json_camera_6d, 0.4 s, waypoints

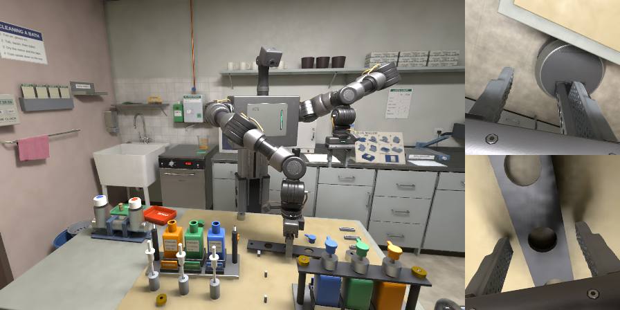R 197 322 803, 0 97 25, 20 -25 95, 68. L 463 40 1006, 0 97 25, -100 1 -2, 60. Base. Camera 553, 0 -97 -25
{"right": {"position": [0.197, 0.322, 0.803], "rotation": [-0.980, -0.050, 0.193, 0.199, -0.245, 0.949], "gripper": 0.068}, "left": {"position": [0.463, 0.040, 1.006], "rotation": [0.016, 0.249, -0.968, -1.000, 0.006, -0.015], "gripper": 0.060}, "base": [0.000, 0.000, 0.000]}

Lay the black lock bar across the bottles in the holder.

{"right": {"position": [0.197, 0.324, 0.803], "rotation": [-0.980, -0.042, 0.196, 0.200, -0.248, 0.948], "gripper": 0.028}, "left": {"position": [0.462, 0.040, 1.006], "rotation": [0.016, 0.249, -0.968, -1.000, 0.006, -0.015], "gripper": 0.060}, "base": [0.000, 0.000, 0.000]}
